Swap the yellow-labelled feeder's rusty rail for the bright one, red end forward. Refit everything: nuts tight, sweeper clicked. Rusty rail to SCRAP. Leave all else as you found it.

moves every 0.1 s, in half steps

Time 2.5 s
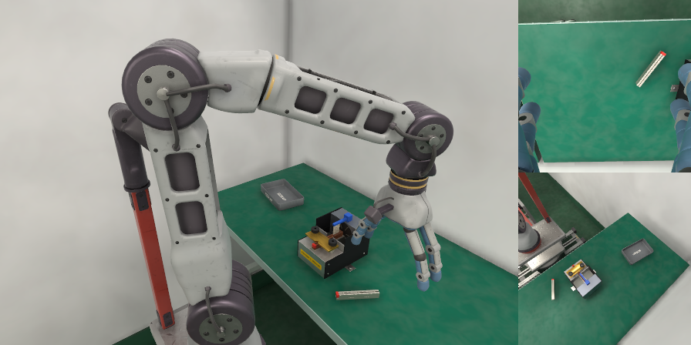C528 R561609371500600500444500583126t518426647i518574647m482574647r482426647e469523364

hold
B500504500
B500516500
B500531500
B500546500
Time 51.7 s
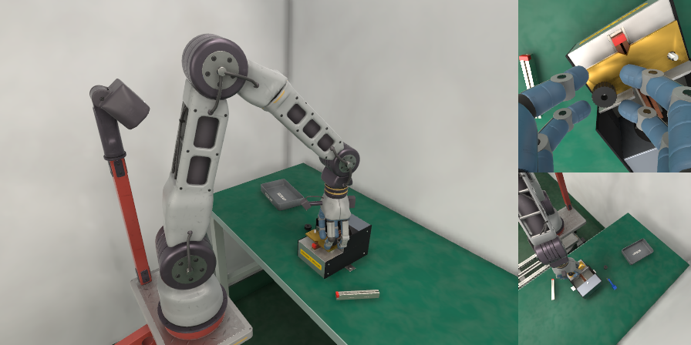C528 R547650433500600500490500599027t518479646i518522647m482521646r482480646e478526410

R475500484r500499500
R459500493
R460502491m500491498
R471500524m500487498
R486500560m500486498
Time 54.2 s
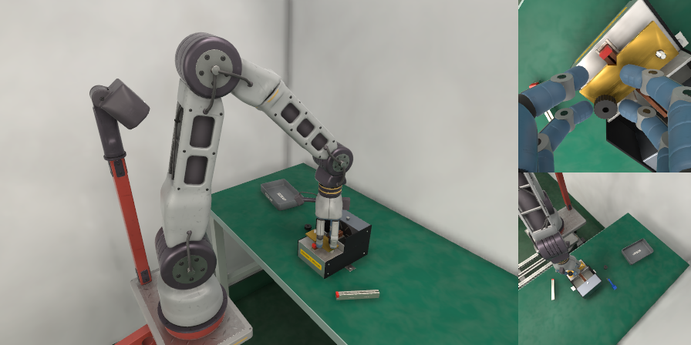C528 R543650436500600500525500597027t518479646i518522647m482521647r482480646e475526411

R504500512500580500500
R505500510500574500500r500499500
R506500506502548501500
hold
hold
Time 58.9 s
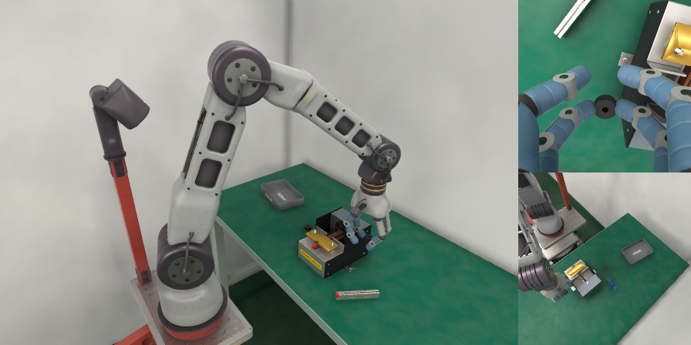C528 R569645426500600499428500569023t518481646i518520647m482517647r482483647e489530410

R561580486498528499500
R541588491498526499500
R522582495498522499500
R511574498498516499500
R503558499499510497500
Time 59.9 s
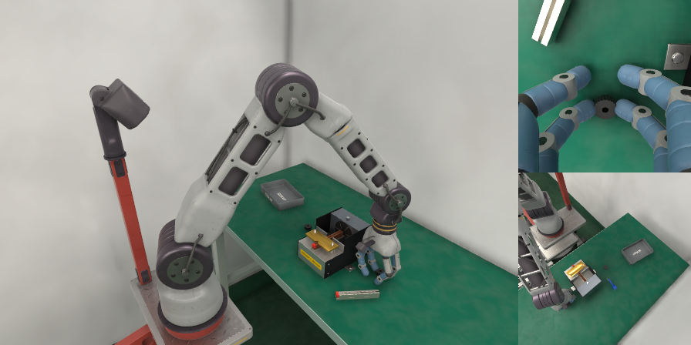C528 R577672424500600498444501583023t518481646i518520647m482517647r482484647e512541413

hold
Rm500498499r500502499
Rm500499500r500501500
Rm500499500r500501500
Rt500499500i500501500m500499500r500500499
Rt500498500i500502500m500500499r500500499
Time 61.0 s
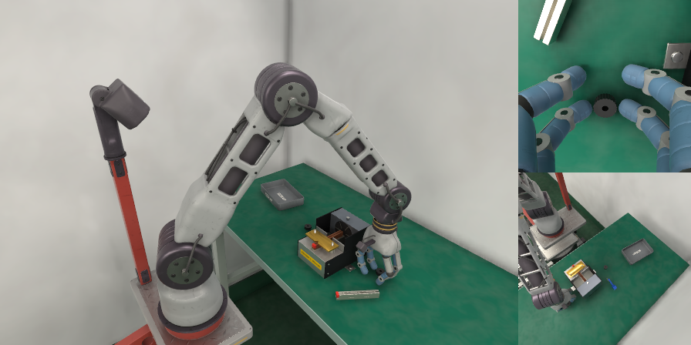C528 R577670424500600498444501583031t518476647i518524647m482522647r482479647e511541413

R500440500m500501499r500497499
R500424500r500498499
R500414500
R500416500
R499416502
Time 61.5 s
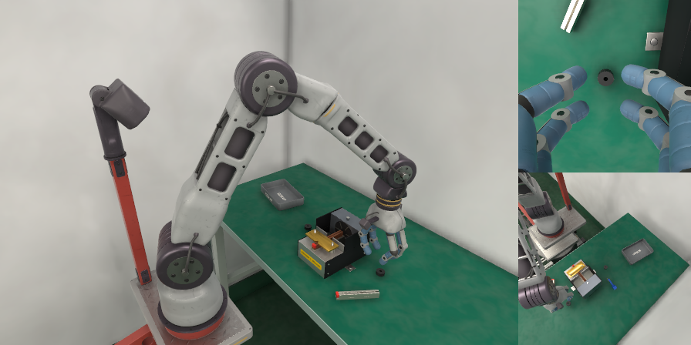C528 R577651424500600498444502583030t518477646i518523647m482523646r482476646e500534411

R499420502r500501500
R500450500
R500482500
R500500500
hold
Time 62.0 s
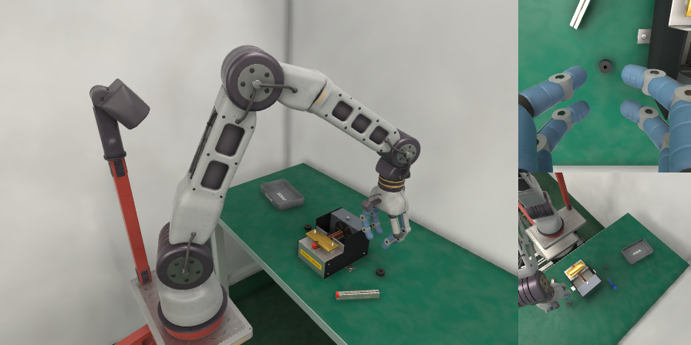C528 R577640424500600498444501583030t518477646i518523647m482523646r482477646e495532410

Rt500499500r500499500
Rt500492502i500507502m500507502r500492502
Rt500476505i500524505m500524505r500476505
Rt500461503i500540503m500540503r500460503
Rt500462499i500543498m500543498r500458498
Rt500472495i500530495m500530495r500470495
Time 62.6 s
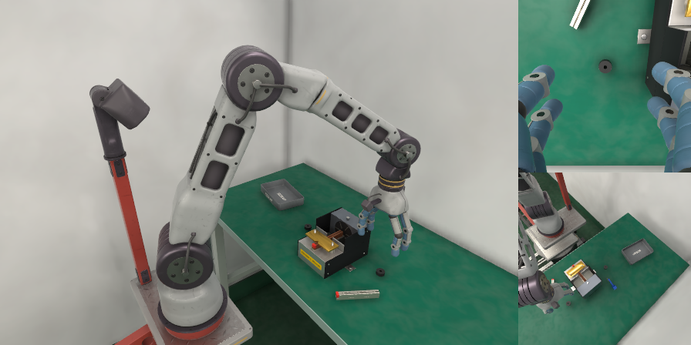C528 R577640424500600498444501583102t518440651i518559651m482559651r482441651e495532410

hold
hold
hold
Rt500499500
hold
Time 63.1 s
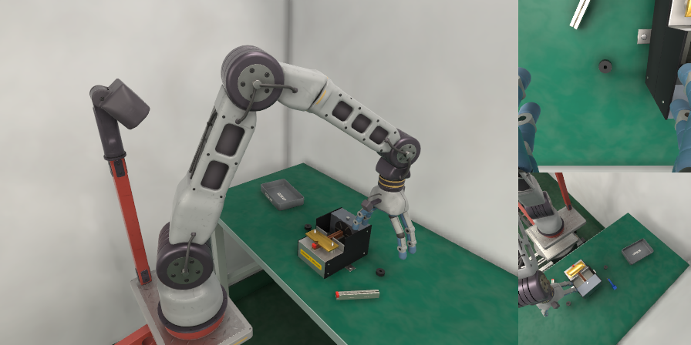C528 R577640424500600498444501583126t519426646i518574647m482573647r482426647e495532410

Rt500504500i500499500m500498500r500502500
R494494501500504500500t500508500i500495500m500495500r500505500
R490486505500510500500t500511500i500492500m500491500r500509500
R479486510500520500500t500511500i500490500m500490500r500510500
R471492515500528500500t500508500i500490500m500489500r500511500
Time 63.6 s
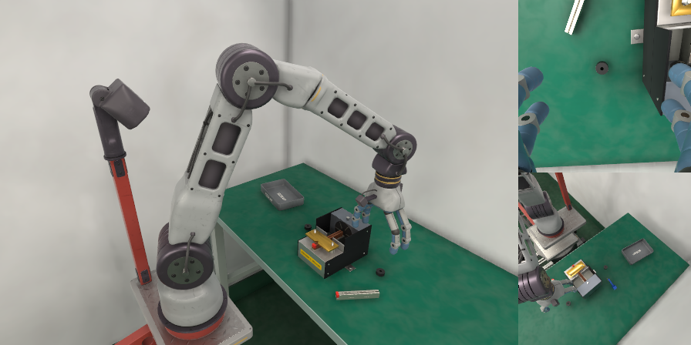C528 R575638425500600498450501587112t518438647i518565647m482564647r482435647e493531410

R466496516500534500500t500506500i500489500m500489500r500511500
R466498516500538500500t500504500i500490500m500489500r500511500
R467502515500540500500t500504500i500490500m500489500r500511500
R469504516500538500500t500506500i500489500m500489499r500511500
R471502515501538498500t500507500i500489498m500488495r500511495
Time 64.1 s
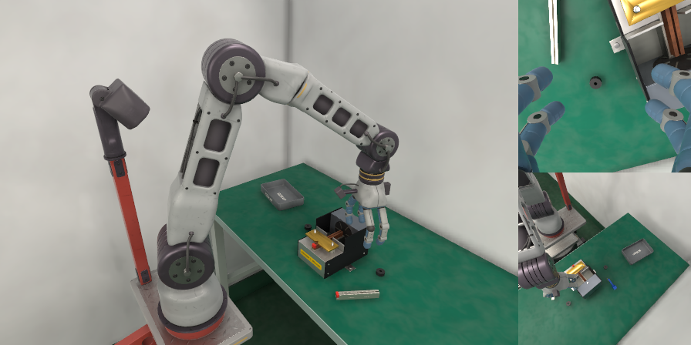C528 R566638430500600498484502599085t518447647i518548647m482546646r482453647e486529411

R471504515501538498500t500508500i500489493m500488490r500512490
R473504513500540500500t500508499i500490489m500489487r500511487
R471506512500540500500t500508495i500490486m500491488r500510488
R473504513500538500500t500508492i500496493m500497493r500504493
R473506513500538500500t500509489i500496494m500498497r500503497
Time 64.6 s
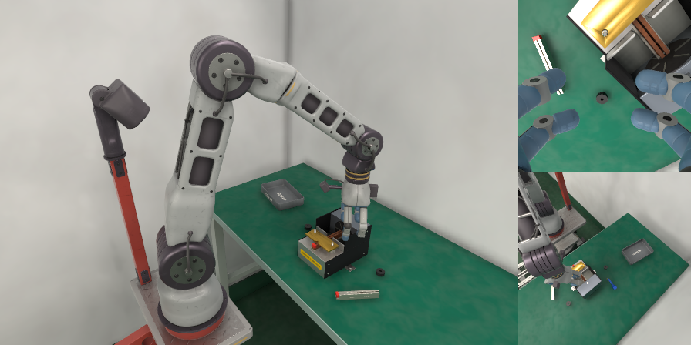C528 R558639434500600498519502598057t518461641i518533633m482531631r482469631e481527411

R474506514500538500500t500509488i500497497r500501499
R474506512500538500500t500504495m500499500
R473506513500538500500t500502497
R471506512500540500500t500502498
R470508514501540498500t500502499i500499500m500499500r500501500
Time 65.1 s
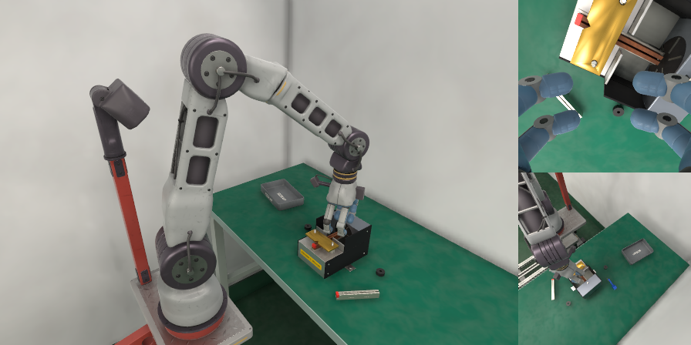C528 R551641437500600498552502585046t518468631i518530630m482531631r482470631e477526411

R470508514501538498500t500505500i500491497m500490497r500509497
R469510516500538500500t500499500i500500501m500499500r500500499
R469512516500538500500t500500499i500502501m500501500r500498500
R470514514500536500500m500505501
R474516512502530501500r500498501
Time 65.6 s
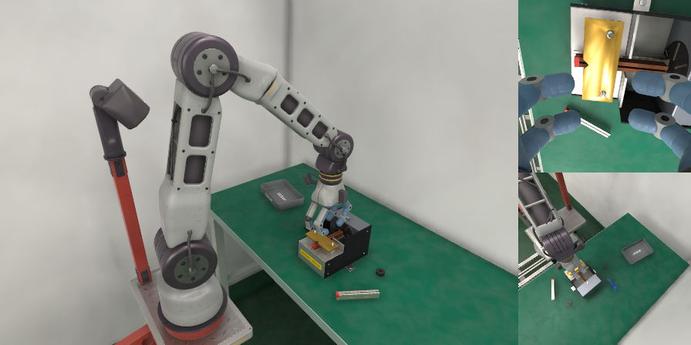C528 R543644441500600498577501564045t518469631i518530631m482529630r482470630e473525411

R479518510502522501500
R486520508500516500500
hold
hold
R500500500
hold
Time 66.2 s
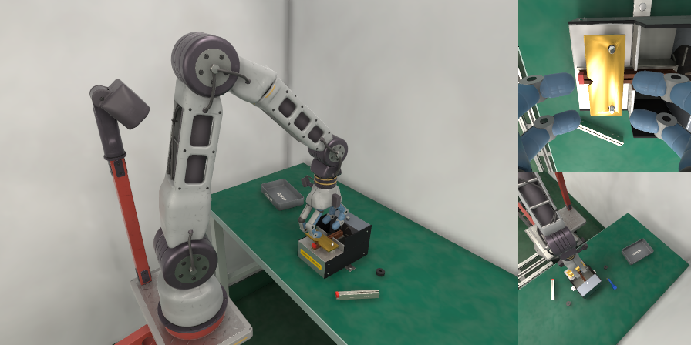C528 R541647442500600498583501556045t518469631i518530631m482530630r482470630e474525412

R500504500
R502522501
R502540501499500502500
R503544499
R503534499
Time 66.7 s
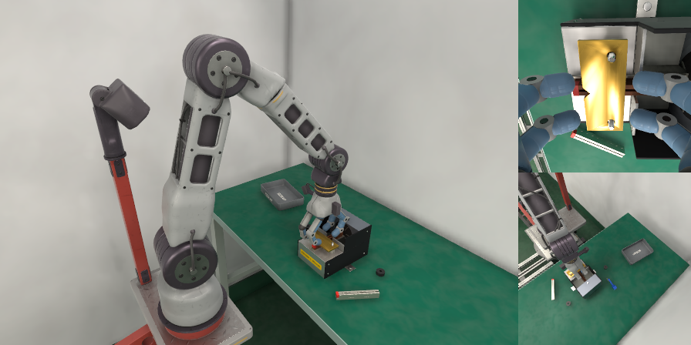C528 R541654442499600498583502556045t518469631i518530631m482530630r482470630e478527414

R500524500
R500518500
hold
R498510499
Rm500501502
Ri500502503
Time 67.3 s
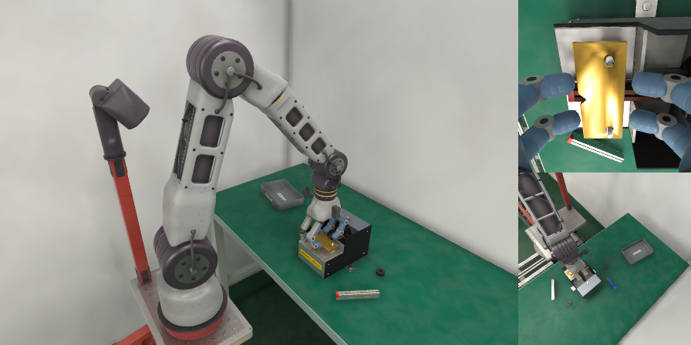C528 R542656442500600499583501556044t518469631i518529629m482530629r482470630e480527415

Rt500504500i500500502m500500502r500502500
Rt500506500i500497502m500496502r500505500
Rt500506500i500496502
Rt500499500r500505500
Ri500496501m500496501r500505500
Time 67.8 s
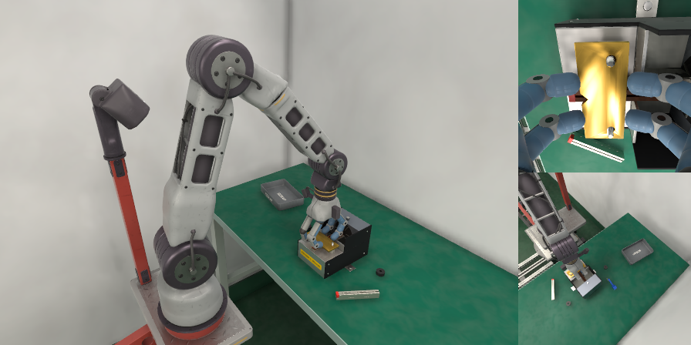C528 R542656442500600498583501556036t518473631i518525629m482525630r482474630e480527415

Ri500496501m500496501r500499500
Ri500501501m500496501
Rt500503499i500497500m500497500r500505499
Rt500504498i500497499m500496499r500507498
Rm500497499
hold
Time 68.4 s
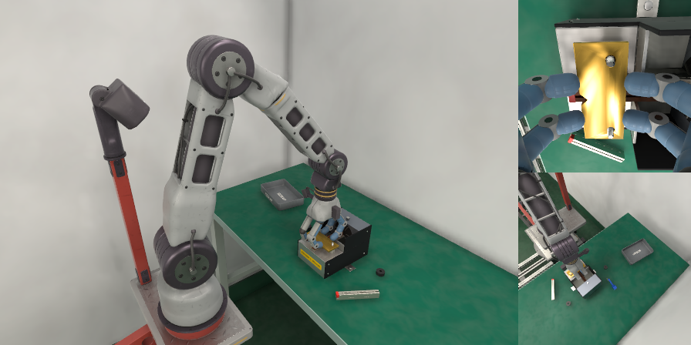C528 R542657442500600498583502556034t518473630i518524629m482523629r482474630e480527415

Rm500496499
Rt500502500i500496500
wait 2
R498500499
R498492499
R500486500
R500482500t500502499i500495498m500495498r500507498
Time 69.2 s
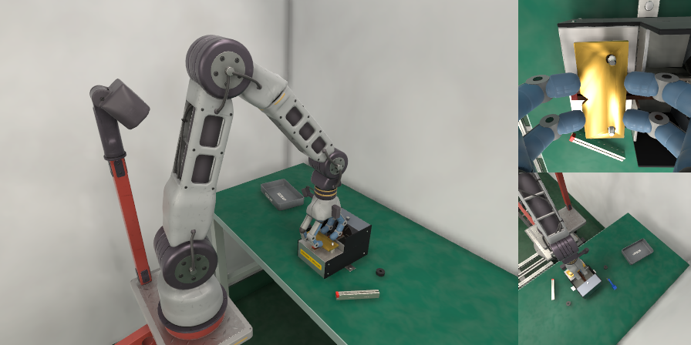C528 R541655442499600498583502556034t518474630i518524630m482524630r482475630e480527415

Rt500503499i500494498m500494498
R500494500i500493497m500493497r500508497
Rt500504498m500492496r500509496
Rt500505498i500492496m500491496r500510496
R500498500i500491496m500490496r500511495
R500488500t500506498i500490496r500512495
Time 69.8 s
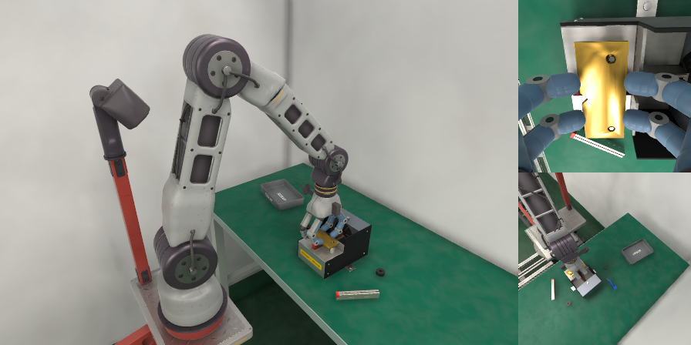C528 R541654442499600498583502556034t518474630i518523630m482524630r482475631e479527414

R499478502t500506497i500489495m500489495r500513494
R495464508t500507497i500488494m500488495r500514494
R485458519
R467464541502500501500
R451480562
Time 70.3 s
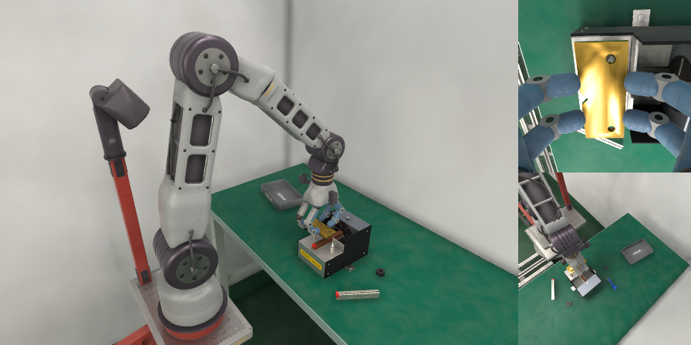C528 R539646445499600498583502556034t518474630i518523630m482524630r482475631e472525412

R440500576501500503500
R438516579
R442540572
R449562562502502501500
R463580547
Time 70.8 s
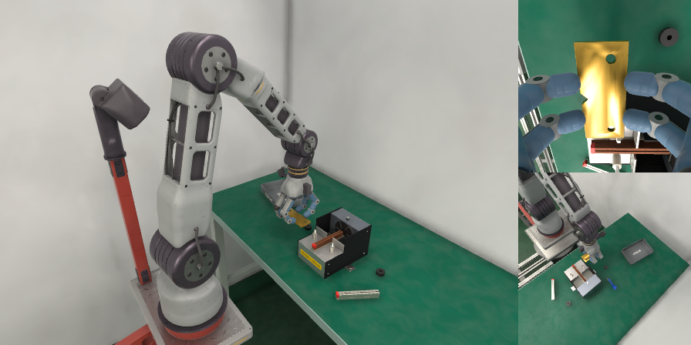C528 R524652465498600498583503556034t518474630i518523630m482524630r482475631e472526419

R475586532
R487584518502500504500
R492574509
R496558502
R499542502
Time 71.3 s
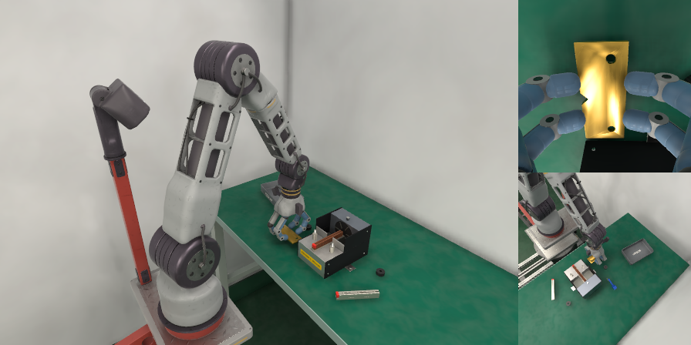C528 R520672470496600499583504556034t518474630i518523630m482524630r482475631e483532432

R500528500
R500518500
hold
R500504500
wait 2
Rt500503498i500494497m500494498r500507497
R500504500500502500500t500500501i500499500m500499500r500501500
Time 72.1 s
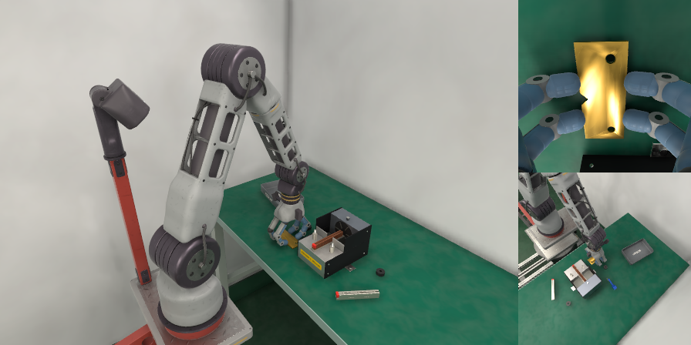C528 R520676470497600499583503555034t518474631i518523630m482523630r482474631e485533435

Rt500499500i500501500m500501500r500499500
R500504500500500500500t500499500
Ri500502500m500502500r500498500
R500500500t500498500i500502500m500502500
R500486500t500495500i500505500m500505500r500495501
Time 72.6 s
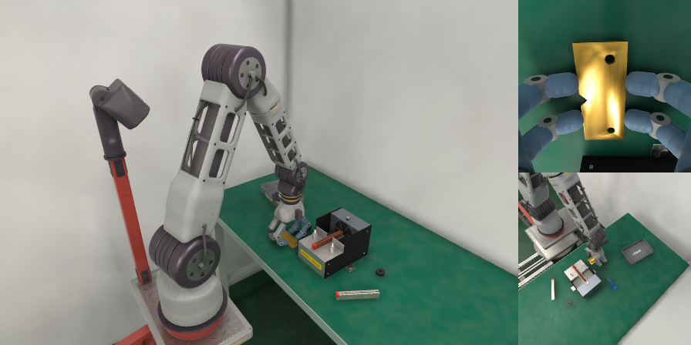C528 R520676470497600499583503555037t518472631i518525630m482525629r482473630e485533435

R501466498i500504500m500504500
R499444497t500498500i500504500r500498500
R500434500i500503501m500502501
R499452502t500501500
Rt500501500
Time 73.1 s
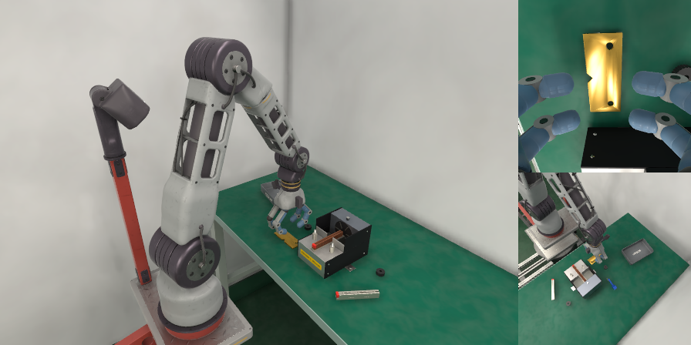C528 R520664470497600499583503555045t518469631i518530630m482529630r482470631e478529427

hold
Rm500501500
hold
Rt500496506i500505506m500506506r500495506
Rt500485513i500519514m500519514r500481514
Rt500470516i500534516m500534516r500466516
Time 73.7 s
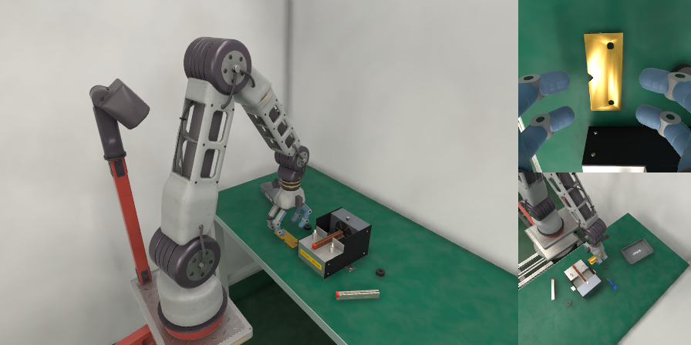C528 R520664470497600499583503555066t519460640i518542641m482542641r482458641e478529427

Rt500466511i500537510m500536510r500464510
Rt500472503m500525503r500475503
Ri500511499
hold
hold
R501492498500498500500t500504500i500499500m500499500r500502500
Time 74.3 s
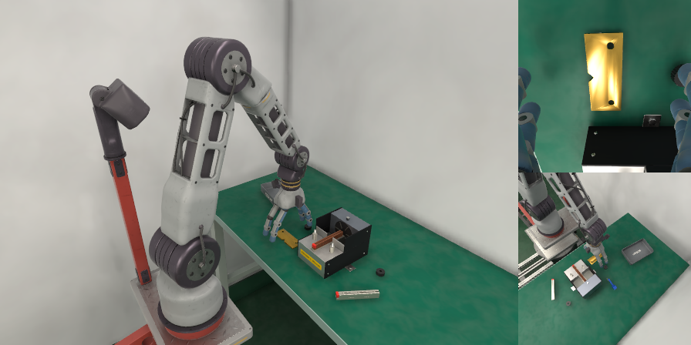C528 R520664470497600499583503555126t519426647i518574647m482574647r482426647e478529427

R501484498500494500500t500508500i500495500m500495500r500505500
R501476498500488500500t500510500i500492500m500492500r500508500
R501476498500484500500t500510500i500490500m500490500r500510500
R504470498500480500500t500508500i500490500m500490500r500510500
R505468496500476500500t500506500i500489500m500489500r500510500
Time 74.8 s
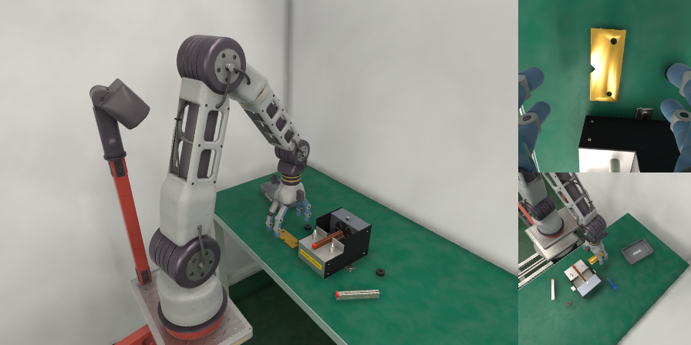C528 R520658469497600498577503564107t519440647i518562647m482562647r482438647e475527424

R507466493500472500500t500504499i500489499m500490499r500510499
R506468490501470498500t500504500i500489500m500490500r500510500
R509470489501468498500t500506500i500489500m500490500r500510500
R510472488500468500500t500507500i500489500m500489500r500511500
R511476486500470500500t500508500i500489500m500489500r500511500
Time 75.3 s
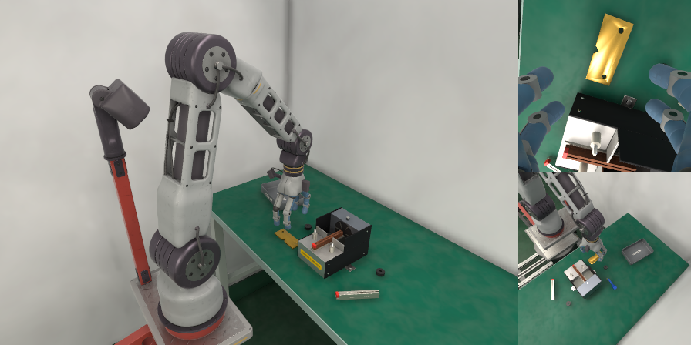C528 R522650467498600498557502582082t519448647i518546647m482547647r482453647e471526419

R512478484500470500500t500508500i500489500m500489500r500511500
R513480482500470500500t500508500i500488500m500489500r500511500
R515482484500468500500t500508500i500488500m500488500r500512500
R515486481500468500500t500508500i500488500m500488500r500512500
R516488482500470500500t500509500i500488500m500488500r500512500
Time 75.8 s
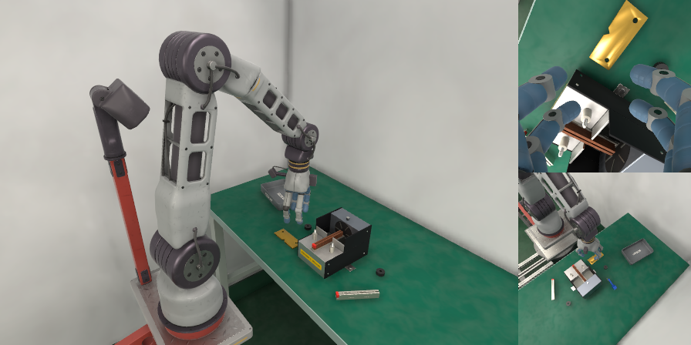C528 R526645462498600498532502595053t519461647i518529647m482530647r482470647e469525415

R517488480500470500500t500510500i500489500m500488500r500512500
R517490480500470500500t500511500i500495500m500494500r500506500
R516492479501470498500t500511500i500496500m500495500r500505500
R517494477501470498500t500511500
R517494477500468500500t500505498i500490497m500490497r500510497
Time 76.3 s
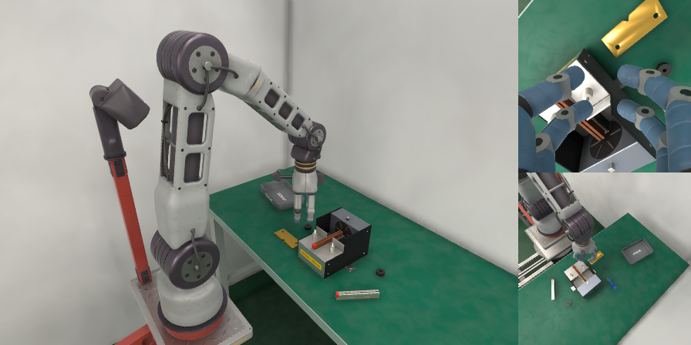C528 R530643457499600499505501600027t519477647i518519647m482519647r482480647e468525413

R518496478500468500500t500519492i500471486m500470486r500530486
R519498477500470500500t500502500i500501500m500501500r500499500
R519498477500470500500t500508498i500493497m500492497r500508497
R519498477500470500500t500493504i500516506m500512504r500488504
R521498475500468500500m500509503
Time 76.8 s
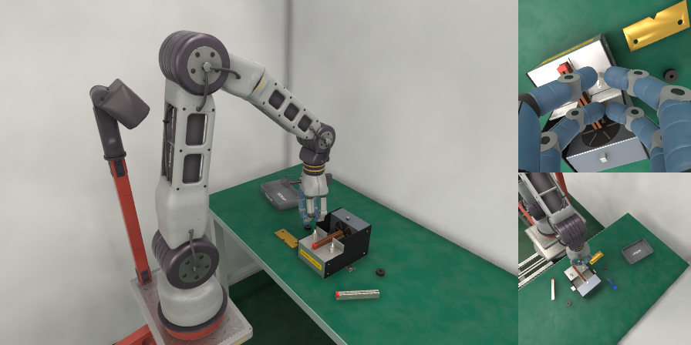C528 R535642451499600499478501597005t519487644i518508643m482508643r482492643e469525412

R522502473500468500500i500511504
R522506473500470500500t500498501
R521508475500474500500
R518512478501476498500
R513516482501478498500
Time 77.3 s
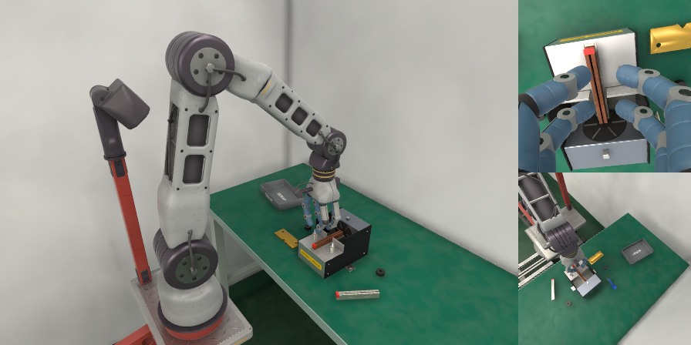C528 R540644445499600500453500589021t519481647i518518647m482518647r482482646e472525411

R509518486500482500500
R505520492498488499500
R503518495498492499500
R501512498
hold
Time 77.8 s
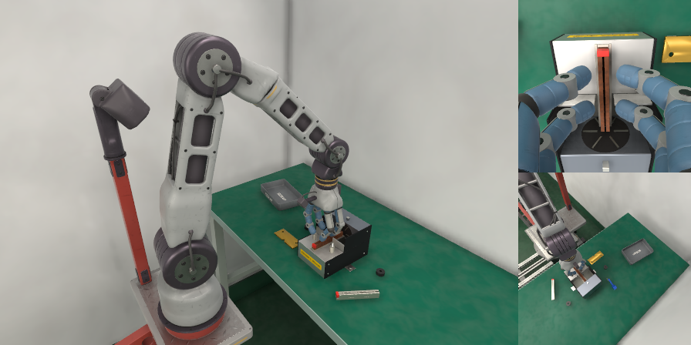C528 R542648442500600499444500583021t519481647i518518647m482518647r482482646e475526412

hold
hold
R501518498503500499500
R501534498
R501536498
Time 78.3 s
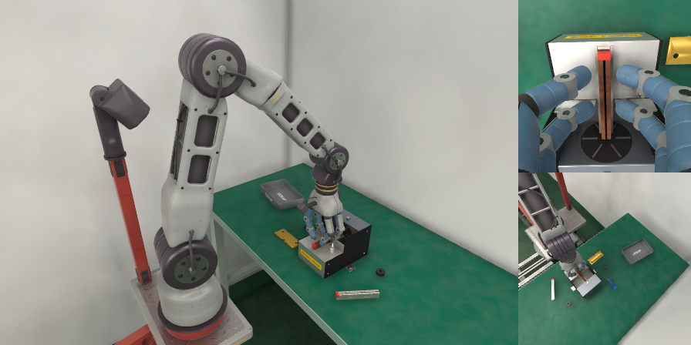C528 R542652442500600500444500583021t519481647i518519647m482518647r482482646e477526413

R500524500
R500516500
R500514500
hold
hold
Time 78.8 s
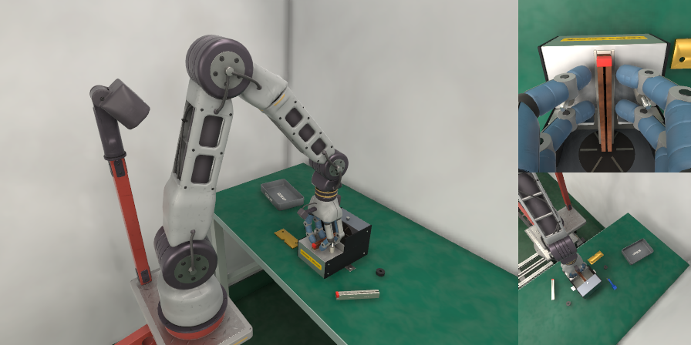C528 R542656442500600500444500583021t519481647i518519647m482518647r482482646e480527414

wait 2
Rt500502500i500498500m500498500r500501500
Rt500505500i500495500m500495500r500504500
Rt500505500
Rt500505500i500495500m500495500r500504501
Rt500505500i500495500m500495500r500504500
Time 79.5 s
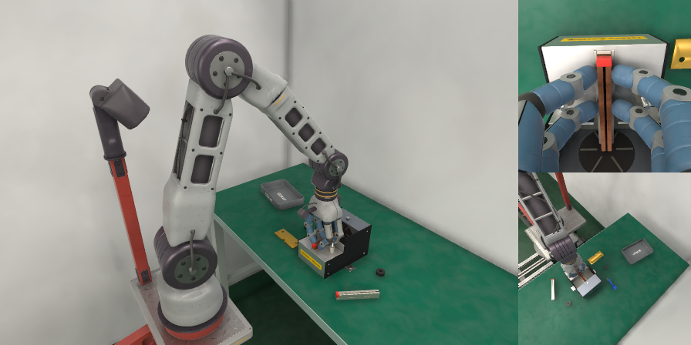C528 R542656442500600500444500583011t519487647i518514647m482514647r482486647e480527414

Rt500505500i500495500m500495500r500505500
Rt500500499i500499500m500500499r500505500
Rt500506497i500491496m500491496r500508497
R500502500t500517492i500476488m500476488r500522489
Rt500526486i500464477m500464478r500534478
Rt500528484i500462475m500461475r500536476
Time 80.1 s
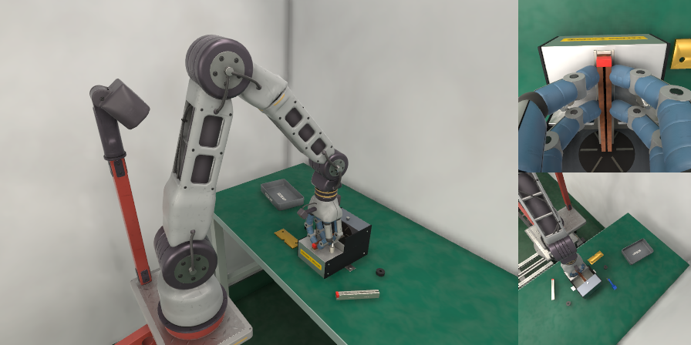C528 R542656442500600500444500583006t519490646i518511646m482511646r482489646e480527414

R500498500t500527484m500462475r500536476
R500492500
R500482500
R500468500500498500500t500526485m500463476
R500454500500496500500
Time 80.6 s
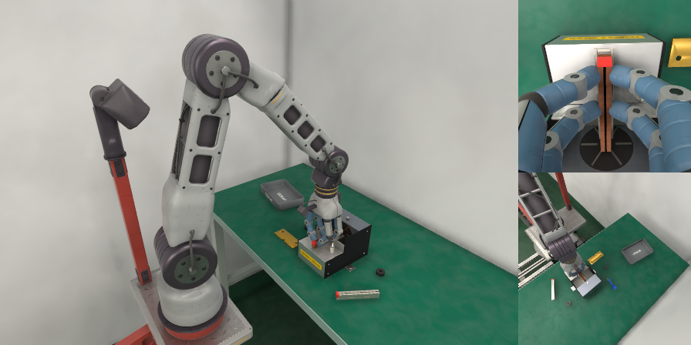C528 R542653442500600500444500583005t519490646i518511646m482511646r482490646e477526413

R501436503500488500500
R497422508500480500500
R493420529500472500500
R486430552500466500500
R480462580500460500500
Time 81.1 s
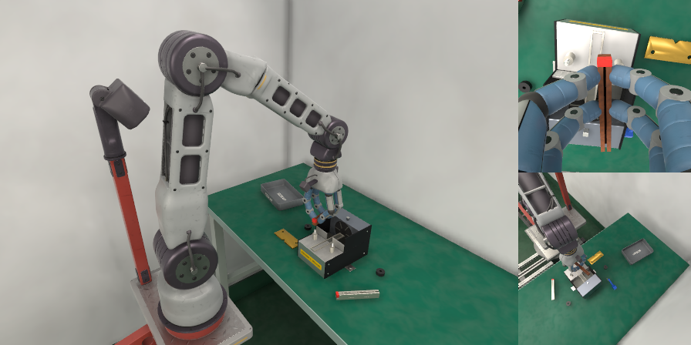C528 R540635448500600500429500570005t519490646i518511646m482511646r482490646e468524410

R475492595500456500500
R473512606502452501500
R473512606502452501500
R473512606503450499500
R472512608503450499500
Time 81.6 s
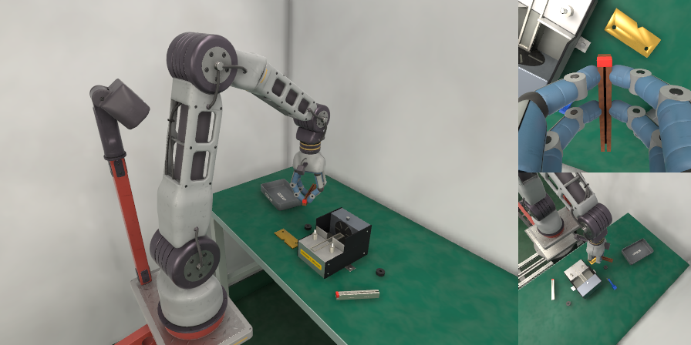C528 R534635474500600500406500535005t519490646i518511646m482511646r482490646e472526419

R472512608502450501500
R475512607500450500500
R473512606501450498500
R473512606503452499500
R471512605502456501500
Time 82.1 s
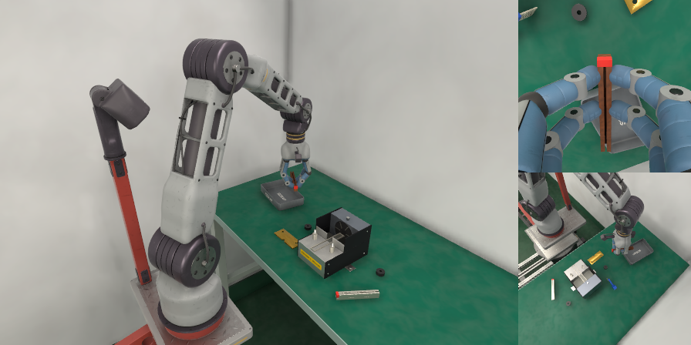C528 R527639502500600500400500491005t519490646i518511646m482511646r482490646e477531435

R472514603502460501500
R476520594503464499500
R481528578503470499500
R487540551502478501500
R493546526500486500500
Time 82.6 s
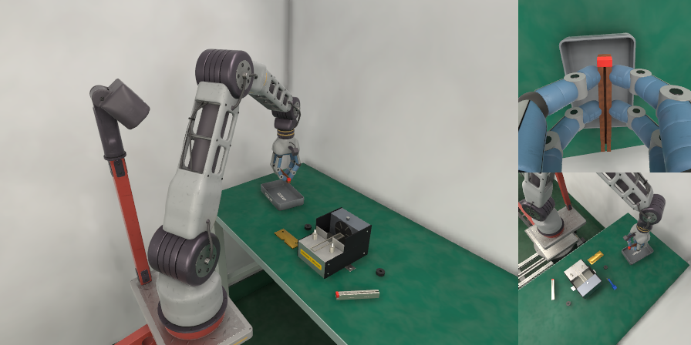C528 R521645523500600500407500463005t519490646i518511646m482511646r482490646e480538450

R500532507
R500512500
R501498498502500501500
R500498500
hold
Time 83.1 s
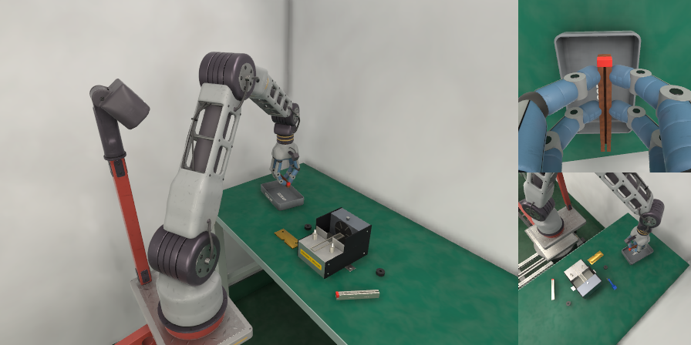C528 R521650524500600500408500460005t519490646i518511646m482511646r482490646e481540452

R499502502
R500520512
R499542523
R500554526
R499554523
